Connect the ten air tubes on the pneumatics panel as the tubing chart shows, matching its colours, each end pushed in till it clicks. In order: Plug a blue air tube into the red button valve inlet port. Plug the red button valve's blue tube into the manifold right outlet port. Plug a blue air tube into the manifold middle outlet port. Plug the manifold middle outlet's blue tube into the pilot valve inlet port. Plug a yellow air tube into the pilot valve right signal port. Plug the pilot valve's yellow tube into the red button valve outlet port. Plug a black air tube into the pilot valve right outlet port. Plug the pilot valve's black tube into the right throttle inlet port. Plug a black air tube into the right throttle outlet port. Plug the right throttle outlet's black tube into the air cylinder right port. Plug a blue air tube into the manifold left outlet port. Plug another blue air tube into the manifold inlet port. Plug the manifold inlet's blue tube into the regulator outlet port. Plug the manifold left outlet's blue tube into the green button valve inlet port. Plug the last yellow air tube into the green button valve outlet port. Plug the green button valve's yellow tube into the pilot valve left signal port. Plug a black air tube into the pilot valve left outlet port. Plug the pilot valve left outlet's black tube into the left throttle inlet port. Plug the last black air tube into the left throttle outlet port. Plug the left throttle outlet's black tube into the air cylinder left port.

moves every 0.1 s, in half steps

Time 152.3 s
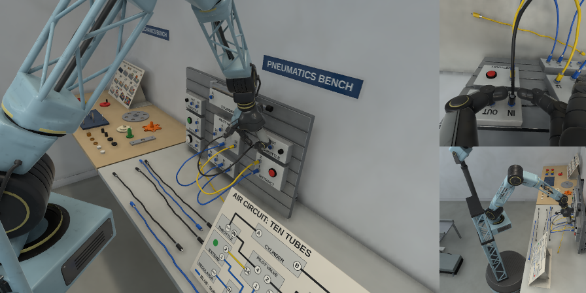C529 R540618470526594522436500577015t500480658i530623659m500518660r470625657e479479378

hold
R481478497500498500500
R459460495499492501500
R423460514496478504500
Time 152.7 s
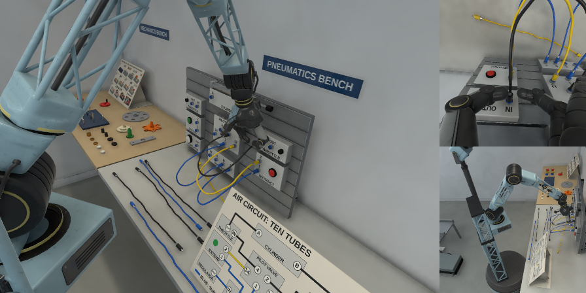C529 R536614470525594522434500575015t500480658i530623659m500518660r470625657e476476375

R397476539495464506500
R387496559493456507500
R384510568493452507500
R387522570493454507500e531528531
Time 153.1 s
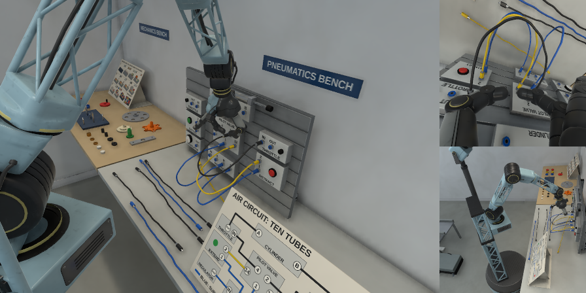C529 R512611480514596524414500551015t500480658i530623659m500518660r470625657e475476376

R390530570492454506500
R393538570493456505500
R394544572493458505500
R397552569492460503500
